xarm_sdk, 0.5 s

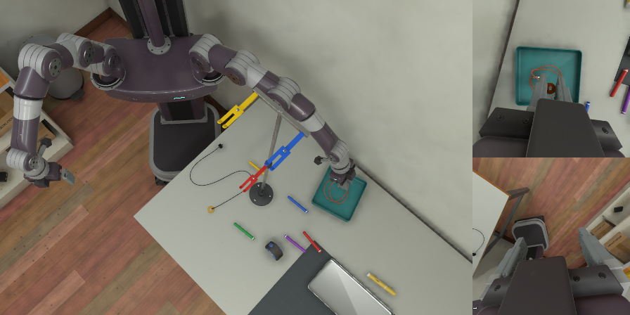R 467 -337 321, 0 0 -100, 0 -100 0, 94. L 480 688 133, 29 34 -89, 77 -64 1, 18. Base. Camera 871 245 1605, -33 2 -94, 5 100 0
right.set_servo_cartesian([467.3, -336.5, 320.5, 180.0, 0.1, 0.0])
right.set_gripper_position(850)
left.set_servo_cartesian([480.2, 688.0, 132.5, 179.5, -26.6, 50.6])
left.set_gripper_position(166)
base.move(0.0, 0.0, 0.0)

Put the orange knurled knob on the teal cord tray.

right.set_servo_cartesian([467.2, -336.6, 320.4, 180.0, 0.1, 0.0])
left.set_servo_cartesian([479.7, 687.4, 64.6, 179.5, -26.5, 50.6])
left.set_gripper_position(0)
base.move(0.1, 0.1, 0.0)
